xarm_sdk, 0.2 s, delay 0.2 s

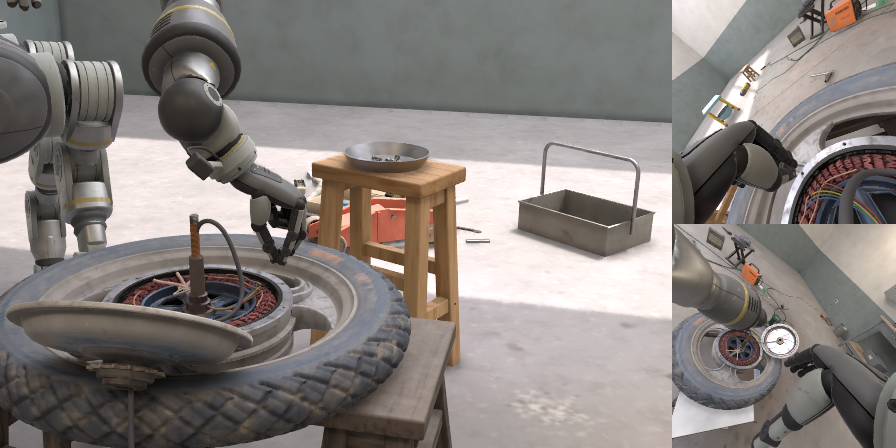R 427 64 646, 0 0 -100, 100 0 0, 81, tips 13 -10 103, 18 89 104, 3 90 105, -11 90 102, -24 88 86. L 702 279 354, 0 0 -100, -35 -94 0, 0, tips 13 -35 104, 20 -42 105, 6 -41 105, -8 -35 51, -18 -34 46. Camera 1586 -136 713, -83 46 -31, 49 87 0
right.set_servo_cartesian([426.9, 63.8, 646.1, -179.9, 0.0, 90.0])
right.set_gripper_position(850)
right.move_thumb(12.5, -10.3, 103.3)
right.move_index(17.8, 89.0, 104.3)
right.move_middle(3.3, 89.6, 105.3)
right.move_ring(-10.6, 89.9, 102.2)
right.move_little(-23.7, 87.8, 85.8)
left.set_servo_cartesian([702.3, 279.1, 354.2, 179.9, 0.2, -20.4])
left.set_gripper_position(0)
left.move_thumb(12.7, -35.0, 103.6)
left.move_index(19.5, -41.8, 105.2)
left.move_middle(5.6, -41.1, 104.7)
left.move_ring(-8.2, -34.8, 50.8)
left.move_little(-17.7, -33.6, 46.1)

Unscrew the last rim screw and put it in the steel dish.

right.set_servo_cartesian([426.9, 63.7, 646.1, -179.9, 0.0, 90.0])
left.set_servo_cartesian([694.8, 287.0, 366.0, 179.9, 0.2, -22.5])
left.set_gripper_position(2)
left.move_thumb(13.3, -37.0, 103.0)
left.move_index(18.8, -39.5, 104.3)
left.move_middle(5.6, -40.5, 104.5)
left.move_ring(-8.3, -34.6, 50.0)
left.move_little(-17.8, -33.6, 45.8)
